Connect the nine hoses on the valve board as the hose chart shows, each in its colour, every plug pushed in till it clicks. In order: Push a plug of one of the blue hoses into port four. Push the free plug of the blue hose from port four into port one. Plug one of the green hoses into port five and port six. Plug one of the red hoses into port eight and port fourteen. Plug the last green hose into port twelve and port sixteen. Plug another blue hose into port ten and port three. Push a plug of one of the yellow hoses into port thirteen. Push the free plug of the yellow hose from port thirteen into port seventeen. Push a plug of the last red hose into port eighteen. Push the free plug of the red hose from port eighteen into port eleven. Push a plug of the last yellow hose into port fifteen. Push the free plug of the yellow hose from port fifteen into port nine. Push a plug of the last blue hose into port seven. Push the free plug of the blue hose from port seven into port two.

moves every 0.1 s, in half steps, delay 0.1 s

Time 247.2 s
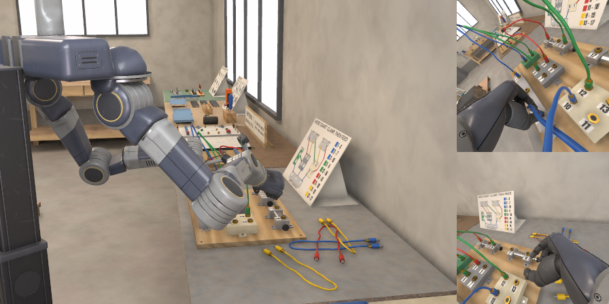C514 R526622617482568571597500525014t515526625i515567625m507544575r491540566l478539559e494588497 L481643647508600500496501400000t514463624i516445626m506456568r490460560l479461554e397604624

L492538496t502487496m500500497r500499497l500499498
L489540495
Lt502490497i502510496m500500497r500499499l500499499
L490532493t502491498i502508497m500499499r500498500l500499500
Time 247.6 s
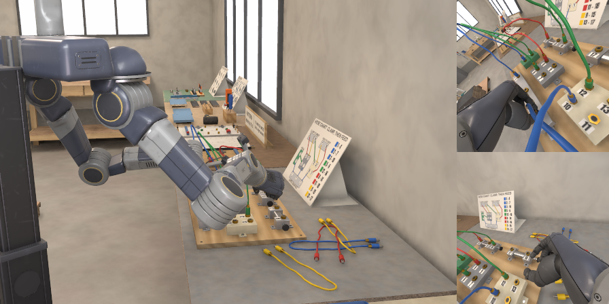C514 R526622617482568571597500525014t515526625i515567625m507544575r491540566l478539559e494588497 L481645648509600501496501400000t514463624i516445626m506456565r490459557l479460552e397604623

hold
Lt502492498i501508498m500500502r500500502l500500501
hold
hold
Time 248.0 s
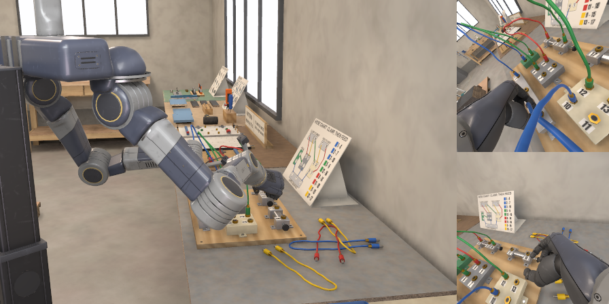C514 R526622617482568571597500525014t515526625i515567625m507544575r491540566l478539559e494588497 L481645648509600501496501400000t515463624i517444626m506456565r490458558l478459553e397604623

hold
Lm500500502l501500501
hold
L492528493t501495498i501506498m500500501l500500501
L495512496t500498500i500502500m500500499l499500500
L499498498t500501500i500499500l500500499
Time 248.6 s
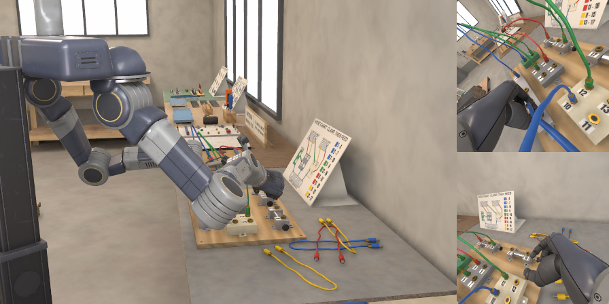C514 R526622617482568571597500525014t515526625i515567625m507544575r491540566l478539559e494588497 L481645648509600501496501400000t515463624i517445626m506456567r490458559l479460554e397604623

L499492498t500502500i500498500l500500499
L494488499t501503500i500497500
L483478500t500504500i499495500
L472468498t501508500i499490499m500501503r500500502l500500502
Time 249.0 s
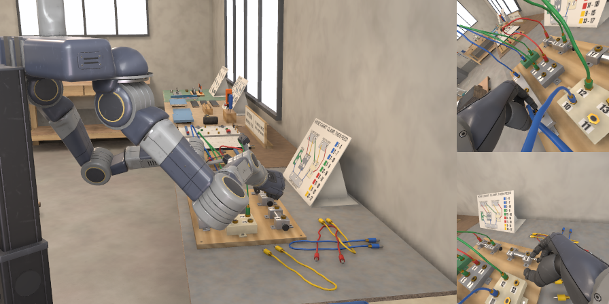C514 R527622617482568571597500525014t515526625i515567625m507544575r491540566l478539559e494588497 L481643648507600499496499400001t514465624i517443626m506456566r490459559l478460553e398604624

L465452493i499492499m500502504
R496498501500498500500 L465444489m500501504l501502503
R493500498496492498500 L477452482m500501503r500500502l501502503
R488500497492482496500 L489458475m500500502l501501503
